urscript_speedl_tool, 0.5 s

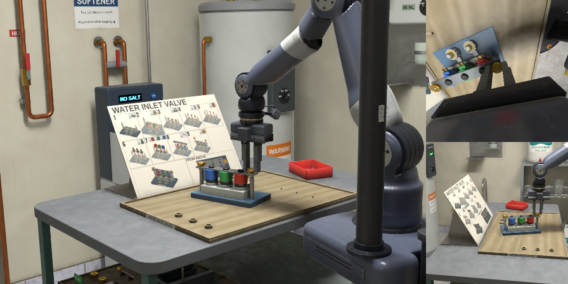R 98 384 1616, 0 100 0, 78 0 -63, 24. Base. Camera 501, 0 19 98, 100 2 0

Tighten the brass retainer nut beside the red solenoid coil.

speedl(in_tool([0.000, 0.000, 0.000, 0.00, 0.00, 0.25]), a=5)
rq_move(255)
set_base([0.000, 0.000, 0.000])
